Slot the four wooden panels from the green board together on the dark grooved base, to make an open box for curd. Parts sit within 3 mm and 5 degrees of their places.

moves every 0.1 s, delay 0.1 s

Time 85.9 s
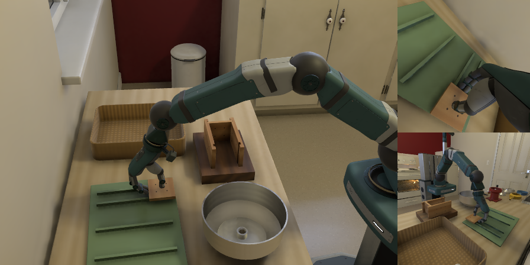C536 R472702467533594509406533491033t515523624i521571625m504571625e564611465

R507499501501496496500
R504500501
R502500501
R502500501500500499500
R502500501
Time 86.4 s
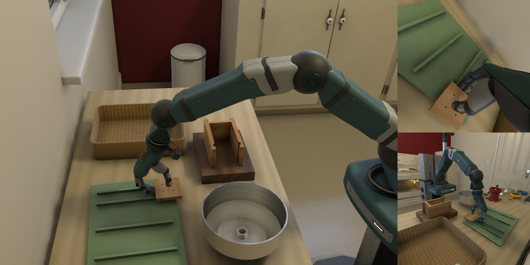C536 R476702467537592512409539486033t515523624i521571625m504571625e565611465

R502500501500500498500
R500500501500500496500
R497501501500500493500
R497504501499501488500
R499505501499501484500
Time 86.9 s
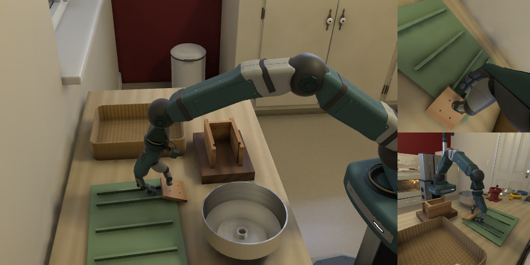C536 R476702468543590512411544486033t515523624i521571625m504571625e562614465

R500503501499500488500
hold
R501499500500500499500
hold
hold
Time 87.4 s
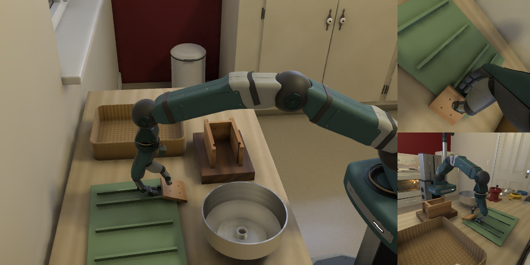C536 R476703468556582511419557486034t515523624i521571625m504571625e556624466

R505502501
R510503502
R511502503
R509500502
hold
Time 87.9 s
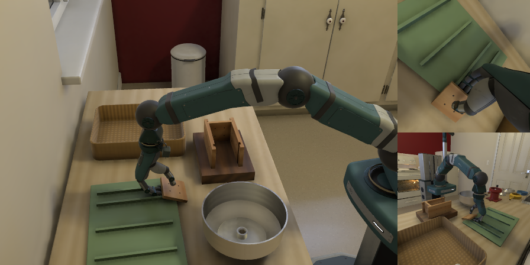C536 R480704469557582511420558486034t515523624i521571625m504571625e559620466

hold
hold
Rt501507500i500495501m500494500
R501500500t501509500i501490498m500490497
Ri501489498m500489496
R500500500i500488497m500489495
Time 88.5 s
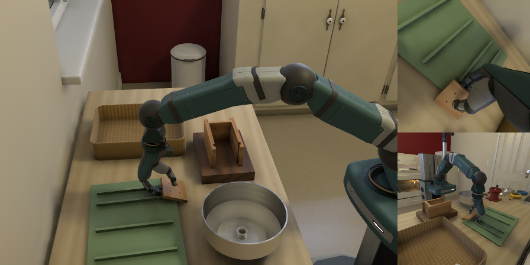C536 R481704469557582511420558486020t516529624i522564624m504564624e559619466

Ri499491498m500489495
Ri499491497m500490495
Ri499490496m501490494
Rt500504499i499490495m501490493
Rt500507499i499490495
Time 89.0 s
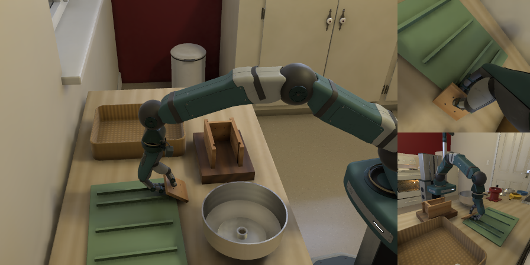C536 R481704469557582511420558486009t516528625i521552621m504552618e559619466

Rt500513498i499490495
Rt501518496
Rt501522494i499491495
hold
R500499500
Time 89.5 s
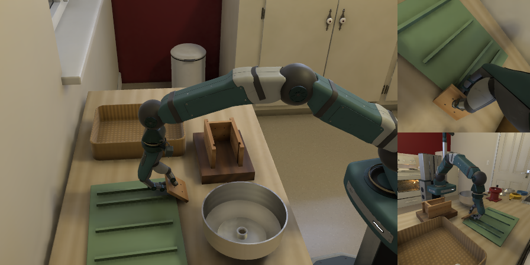C536 R481704469557581511420558486007t516526626i520547619m505549616e559619466

R501497500t499507499i501495498
R502493501t500510498
R504489501t501513497
R505485501t502517496i501495498
R506482501t502519495m500498499
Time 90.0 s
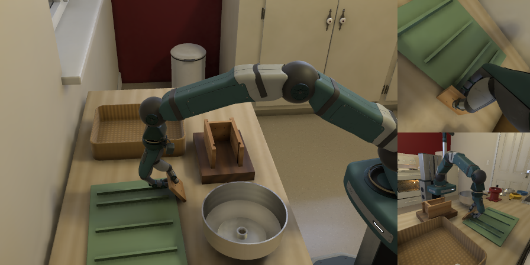C536 R482701469557582511420558486005t515526626i519546619m505546614e560617466

R506480501t502519495
R505479501
R503481501
R502486500
R501492500
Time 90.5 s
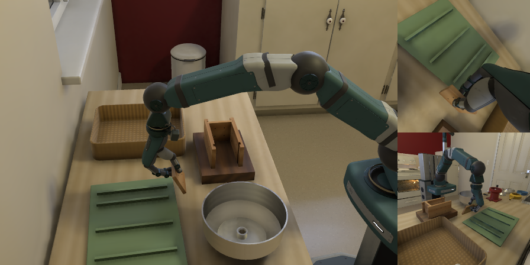C536 R485690470556582511419557486004t516528625i519547620m504547614e564611466

hold
hold
R500500500
R500498500t499503500
R501492501500499500500t500504499i500497498m500499499
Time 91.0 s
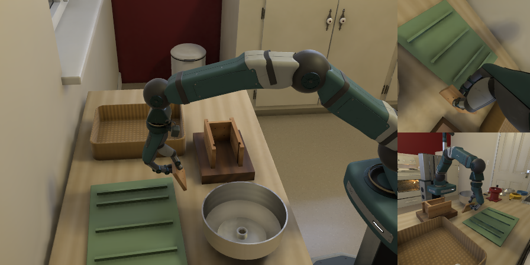C536 R485689470557582511420558486005t516527626i519547620m504547614e564611466

R505484502500495500500t500506499
R516475505500482499500i500498499
R528469509501468497500
R539468514500456496500
R545470517500450496500
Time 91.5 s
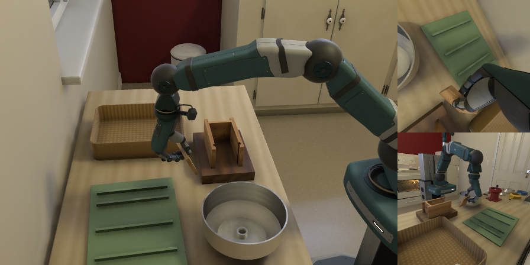C536 R495676474549580534434560454005t515527626i519547620m504547614e574601466

R549473519499447496500
R550477519498447496500
R548483519498449496500
R545489518497454496500
R537500516497463496500
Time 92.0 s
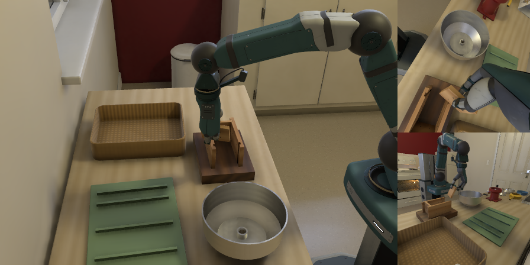C536 R516666485510580559493560420005t515527626i519547620m504547614e593587466

R528510512497473497500
R515515507498485498500
R507513502499494499500
R502507500
R500502500500500499500
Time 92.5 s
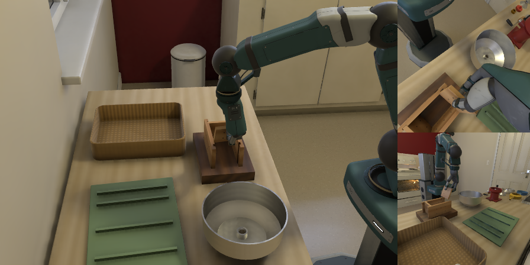C536 R526671489493581557523558422005t515527626i519547620m504547614e602583467

hold
hold
R500505499500503500500
R500509499500505499500
R500508498500502499500
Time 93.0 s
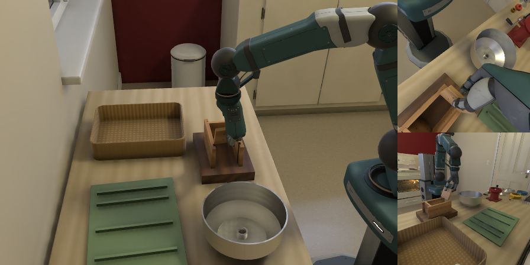C536 R526673489496581558521557421005t515527626i519547620m504547614e601584467

R500503498500497500500
R499501499
R497501500
R497502501500500501500
R500502500500501502500
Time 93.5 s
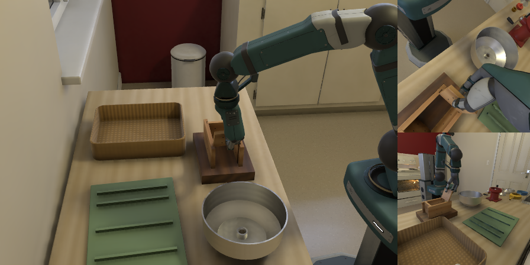C536 R525674489494582558523557421005t515527626i519547620m504547614e600584467

R501502499501502502500
R500501498501503502500
R501502499500503502500
R504502500500501502500
hold
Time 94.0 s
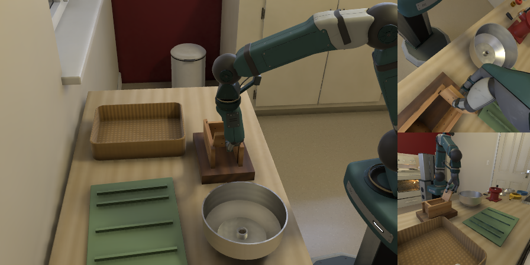C536 R526676488493581559517559421005t515527626i519547620m504547614e602583467

R501500500500500501500
hold
R500500500
Rt500505499
R500500502t500506499i500498499
R499500504500501500500
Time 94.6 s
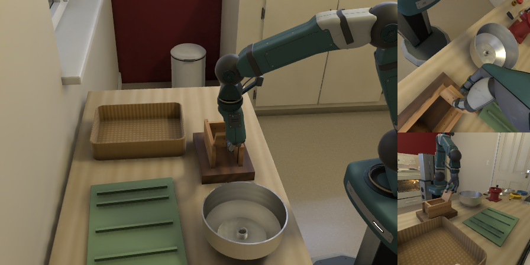C536 R526676488492581559517559421005t515526626i519547620m504547614e602583467

R499501505
R499501506500502500500
R499501506t500506499
R499502506500502500500
R499503506
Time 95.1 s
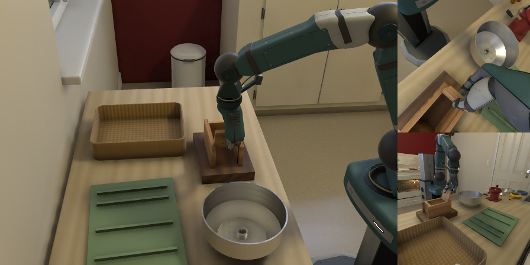C536 R525676491494581559515559421006t515526626i519547620m504547614e601583468

R499504506500501500500
R499504506500501500500
R499502505500502500500t500506499m500499500
R499501505t500506499
R499501505500501500500t500506499i500498499
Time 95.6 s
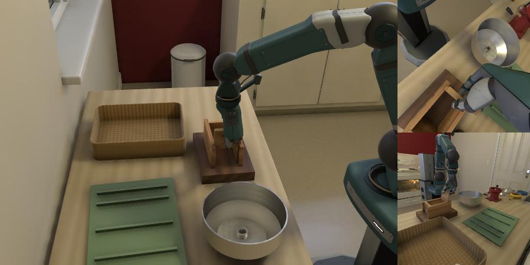C536 R525677493495581559513559420009t515524626i519548620m504548614e601584468

R499501504500501500500t500506499
R499500503t500506499
Rt500506499m500499499
R500500499
hold
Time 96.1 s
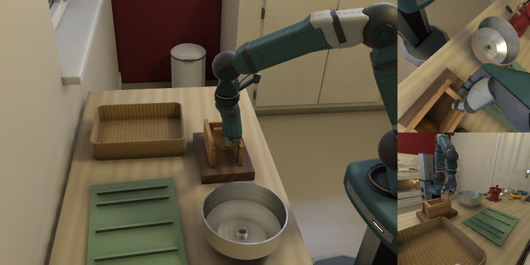C536 R525677495496581559513559420011t515522626i519549620m504548614e600584469

hold
hold
R500503501
R499507502500499500500
R499512502i500498499
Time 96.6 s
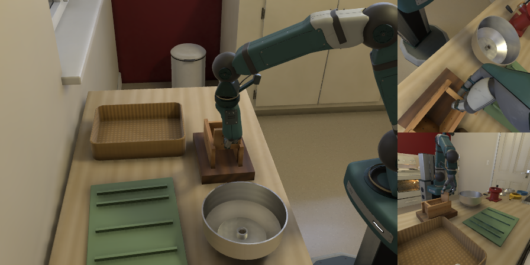C536 R525678494496581559513559420011t515523626i519549620m504549614e600584469

R500516501
R500519501
R500520501
R500519500
R500517500
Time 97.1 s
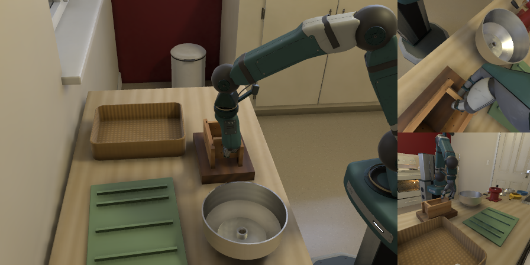C536 R525687495496581559513559420011t515523626i518549620m504549614e596586470

R500513500
R500508500
R500504500
hold
Ri500499499
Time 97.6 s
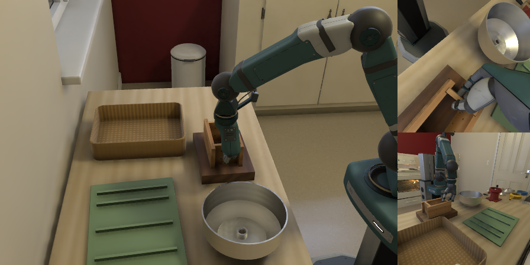C536 R525691495495581559513559420011t515523626i518549620m504548614e594587470

Ri500499500
Rt500504500
Rt500501500m500499500
Rt500499500i500501500m500501500
Rt500497499i500503500m499503500
Rt500496499i499506500m499506501
R500500500t501487498i499520504m498522508
Rt501486499i501527505m499522509
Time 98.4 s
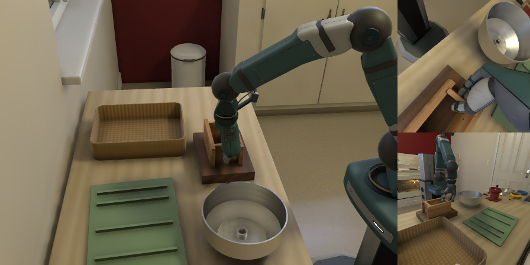C536 R525691495496581559513559420017t514519625i518552620m503551614e594587470

Rt501491499i502525504m500522508
Rt500498500i503515501m502516504
Ri502507500m502511502
hold
Rt500501500i501502500
